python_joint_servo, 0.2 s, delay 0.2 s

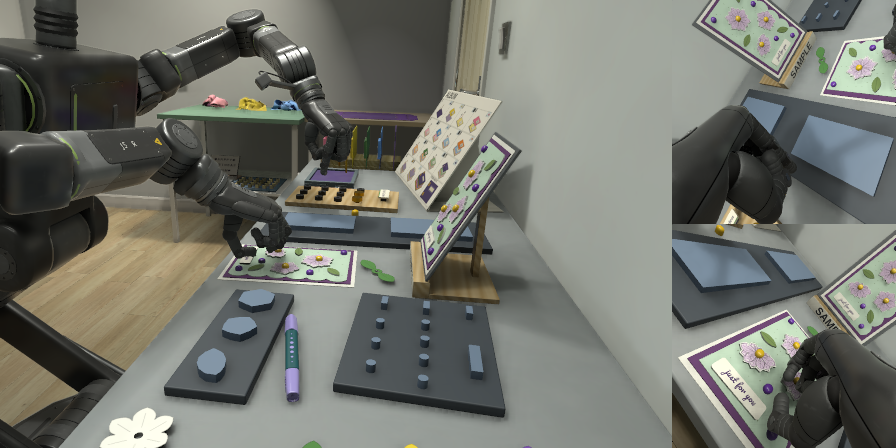R joints 93 54 -95 135 39 -63 68, 441 -109 18, 13 6 -99, 89 44 14, 6, tips 18 32 106, 18 62 108, 7 43 74, -10 40 66, -21 40 59. L joints 136 47 -124 116 88 -42 35, 503 138 113, 0 -1 -100, -82 57 0, 0, tips 21 -44 80, 18 -46 124, 7 -44 75, -10 -40 66, -22 -39 60. Torso joints 181. Base. Camera 644 -815 325, -11 94 -32, 99 13 3
right.servo_j([1.622, 0.940, -1.661, 2.356, 0.675, -1.097, 1.179])
right.gripper.move(0.006)
right.move_thumb(0.018, 0.032, 0.106)
right.move_index(0.018, 0.062, 0.108)
right.move_middle(0.007, 0.043, 0.074)
right.move_ring(-0.010, 0.040, 0.066)
right.move_little(-0.021, 0.040, 0.059)
left.servo_j([2.367, 0.821, -2.167, 2.016, 1.538, -0.731, 0.618])
left.gripper.move(0.000)
left.move_thumb(0.021, -0.044, 0.080)
left.move_index(0.018, -0.046, 0.124)
left.move_middle(0.007, -0.044, 0.075)
left.move_ring(-0.010, -0.040, 0.066)
left.move_little(-0.022, -0.039, 0.060)
torso.move(0.181)
base.move(0.000, 0.000, 0.000)

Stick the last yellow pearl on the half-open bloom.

right.servo_j([1.592, 1.031, -1.671, 2.410, 0.642, -1.066, 1.161])
left.servo_j([2.366, 0.820, -2.167, 2.014, 1.538, -0.731, 0.617])
left.move_thumb(0.021, -0.045, 0.081)
left.move_index(0.017, -0.048, 0.124)
left.move_little(-0.022, -0.038, 0.060)
